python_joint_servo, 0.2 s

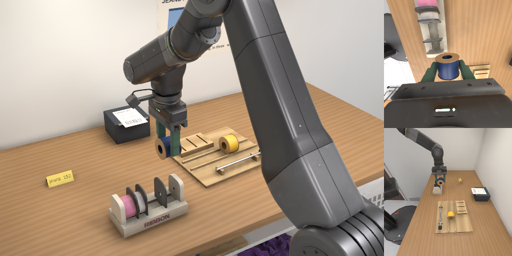R joints 28 47 75 0 58 -87, 526 -320 157, 0 -1 -100, 86 -51 1, 55. Torso joints 481. Camera 60 507 737, 38 -79 -49, -90 -44 1
arm.servo_j([0.484, 0.813, 1.312, -0.007, 1.010, -1.511])
arm.gripper.move(0.055)
torso.move(0.481)

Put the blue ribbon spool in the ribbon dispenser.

arm.servo_j([0.400, 0.773, 1.403, -0.008, 0.961, -1.417])
arm.gripper.move(0.045)
